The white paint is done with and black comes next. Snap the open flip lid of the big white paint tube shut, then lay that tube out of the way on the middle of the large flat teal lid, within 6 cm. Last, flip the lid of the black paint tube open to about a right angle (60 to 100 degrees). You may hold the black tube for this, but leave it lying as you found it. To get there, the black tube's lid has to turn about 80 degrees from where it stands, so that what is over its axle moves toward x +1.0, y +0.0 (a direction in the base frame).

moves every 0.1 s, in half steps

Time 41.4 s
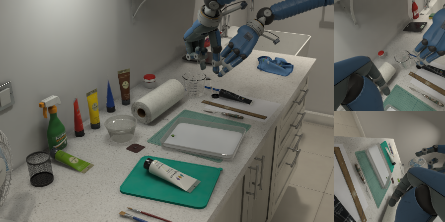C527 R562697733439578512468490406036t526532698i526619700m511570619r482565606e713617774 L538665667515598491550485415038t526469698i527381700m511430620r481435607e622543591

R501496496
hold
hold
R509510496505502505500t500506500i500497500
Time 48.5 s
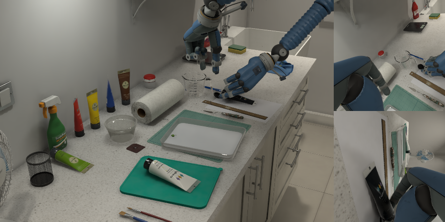C527 R565728737426557535457499410020t526543698i528607700m511572601r481569590e706615771 L538665667515598491550485415038t526469698i527381700m511430620r481435607e623543592

Rt500495500i499504500m500500501r500500501
Rt500489500i498510500m500499508r500498507
Ri499508500m500499509r500496510
Rm500500509r500496511
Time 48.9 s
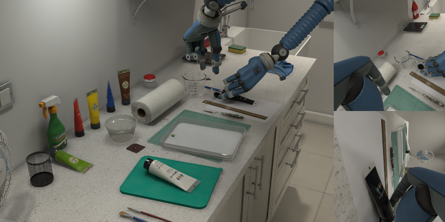C527 R565727737426557535457499410035t526533698i527617700m511571609r482565599e706615771 L538665667515598491550485415038t526469698i527381700m511430620r481435607e623543592

Rm500500505r500499508
Ri500501500m500500503r500500505
Rm500500503r500500503
Rm500500504
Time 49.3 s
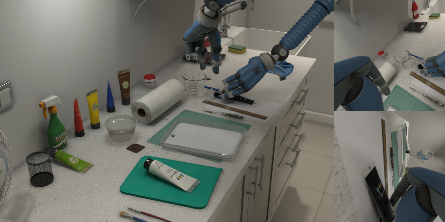C527 R565728737426557535457499410036t526532698i527618700m511571614r482565606e706615771 L538665667515598491550485415038t526469698i527381700m511430620r481435607e623543592

Rr500500501
Rm500500503
Rm500500503
R503492493
R507476493m500499502
R514456489e506478501
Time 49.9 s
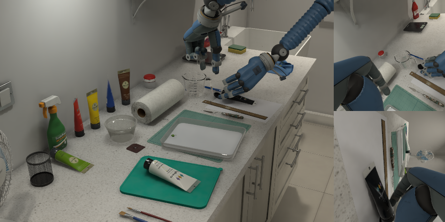C527 R566727737426557535457499410036t526532698i527618700m511570619r482565606e707615771 L538665667515598491550485415038t526469698i527381700m511430620r481435607e623543592

R525426483e516446501
R538402476e522422498
R551384470e531398494
R557378469e539388491
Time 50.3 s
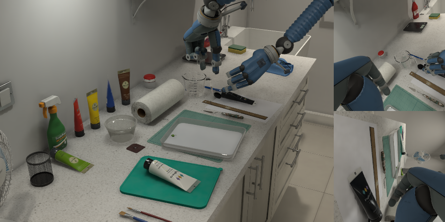C527 R570715735425557534457499410036t526532698i527618700m511570619r482565606e711603771 L538665667515598491550485415038t526469698i527381700m511430620r481435607e622543592

R554390471e534402487
R543412478e528424488
R528446485e515456491
Re503482495
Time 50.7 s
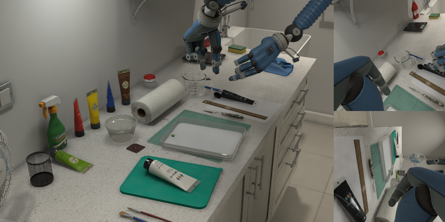C527 R577701732425557534457499410036t526532698i527618700m511570619r482565606e717589769 L538665667515598491550485415038t526469698i527381700m511430620r481435607e622543592

R505488495
hold
hold
hold
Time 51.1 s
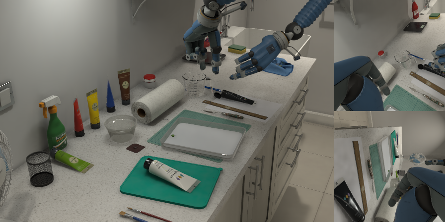C527 R578700732426557535457499410036t526532698i527618700m511570619r482565606e717587769 L538665667515598491550485415038t526469698i527381700m511430620r481435607e622543592

hold
hold
hold
R500496498
hold
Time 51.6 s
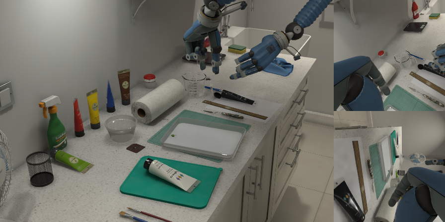C527 R578700732426557535457499410036t526532698i527618700m511570619r482565606e717587769 L538665667515598491550485415038t526469698i527381700m511430620r481435607e622543592

hold
hold
hold
hold
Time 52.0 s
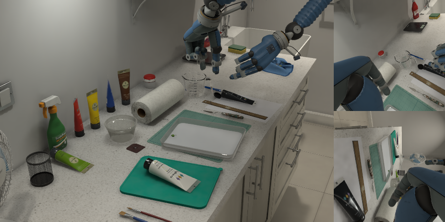C527 R578700732426557535457499410036t526532698i527618700m511570619r482565606e717587769 L538665667515598491550485415038t526469698i527381700m511430620r481435607e622543592

hold
hold
hold
hold
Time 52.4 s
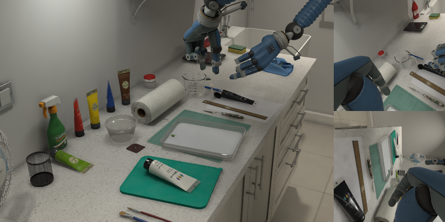C527 R578700732426557535457499410036t526532698i527618700m511570619r482565606e717587769 L538665667515598491550485415038t526469698i527381700m511430620r481435607e622543592

done
